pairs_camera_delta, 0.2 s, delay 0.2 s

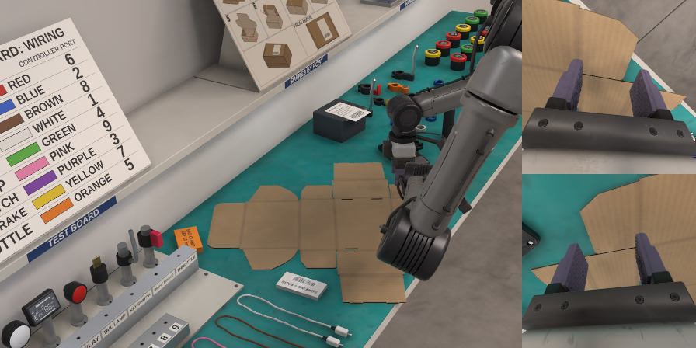R 362 2 1879, 5 89 45, -6 45 -89, 60. L 346 158 1615, 6 83 55, -5 56 -83, 60. Base. Camera 1816, -5 -86 -51

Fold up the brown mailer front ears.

R: position x=+0 y=+7 z=+5 rotation rx=+0.2 ry=-0.1 rz=+0.2 | L: position x=+0 y=+8 z=+4 rotation rx=+0.1 ry=+0.0 rz=+0.0 | base forward=+0 left=+0 turn_left=+0.0
